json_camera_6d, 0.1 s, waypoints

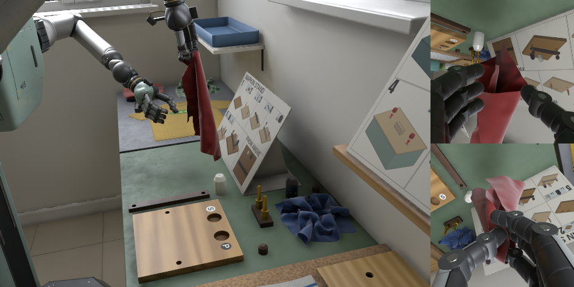R -80 -262 1156, 21 85 47, 16 -51 85, 0, tips 0 -5 144, 23 -4 144, 0 10 150, -23 -4 144. L -163 -107 1347, 72 64 -27, 59 -37 72, 42, tips 0 31 145, 23 -29 146, 0 -29 147, -23 -29 146. Base. Camera 662, -6 -90 -43
{"right": {"position": [-0.080, -0.262, 1.156], "rotation": [-0.965, 0.104, 0.240, 0.156, -0.508, 0.847], "gripper": 0.000, "thumb": [0.000, -0.005, 0.144], "index": [0.023, -0.004, 0.144], "middle": [0.000, 0.010, 0.150], "ring": [-0.023, -0.004, 0.144]}, "left": {"position": [-0.163, -0.107, 1.347], "rotation": [-0.359, 0.679, 0.641, 0.588, -0.369, 0.720], "gripper": 0.042, "thumb": [0.000, 0.031, 0.145], "index": [0.023, -0.029, 0.146], "middle": [0.000, -0.029, 0.147], "ring": [-0.023, -0.029, 0.146]}, "base": [0.000, 0.000, 0.000]}

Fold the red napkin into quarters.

{"right": {"position": [-0.075, -0.258, 1.163], "rotation": [-0.890, -0.063, 0.452, 0.412, -0.536, 0.737], "gripper": 0.001, "thumb": [0.000, 0.006, 0.139], "index": [0.023, -0.003, 0.145], "middle": [0.000, -0.005, 0.144], "ring": [-0.023, -0.005, 0.144]}, "left": {"position": [-0.154, -0.106, 1.340], "rotation": [-0.360, 0.680, 0.639, 0.582, -0.372, 0.723], "gripper": 0.043, "thumb": [0.000, 0.031, 0.145], "index": [0.023, -0.029, 0.146], "middle": [0.000, -0.030, 0.147], "ring": [-0.023, -0.029, 0.146]}, "base": [0.000, 0.000, 0.000]}
